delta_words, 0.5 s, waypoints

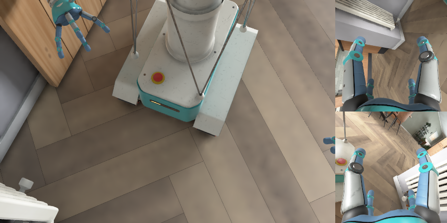R -241 823 496, 51 29 -81, -85 7 -52, 126, tips 0 -73 123, 72 0 123, 0 72 123, -72 0 123. L 370 733 126, -90 39 -18, -2 40 92, 126, tips 0 73 123, 73 0 123, 0 -73 123, -73 0 123. Camera 1295, -1 94 33, 100 1 0

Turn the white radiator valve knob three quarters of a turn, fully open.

R left 19 down 10 near 25 tipnear 5 cw 3 tipleft 7 close 20t500513500i487500500m500487500r513500500
